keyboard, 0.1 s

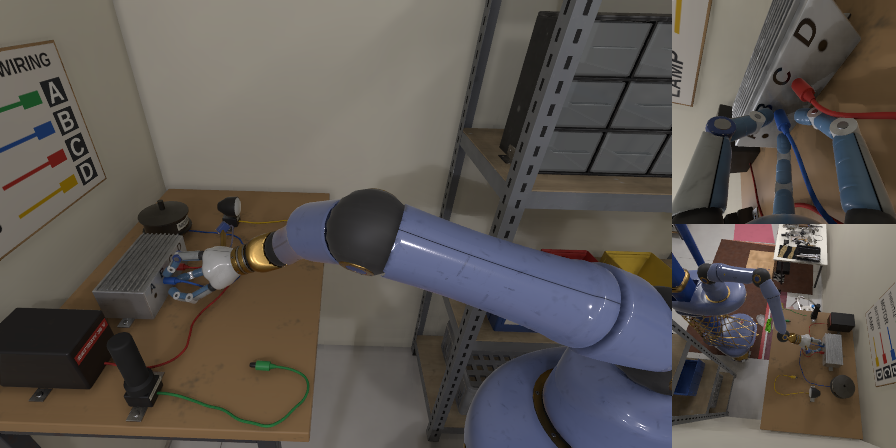R -327 510 546, -93 37 1, 37 93 -2, 28, tips 0 -22 147, 19 11 147, -19 11 147. Base. Camera 552, 1 55 83, 100 -2 0

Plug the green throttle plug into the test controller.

> d1 s1 x2
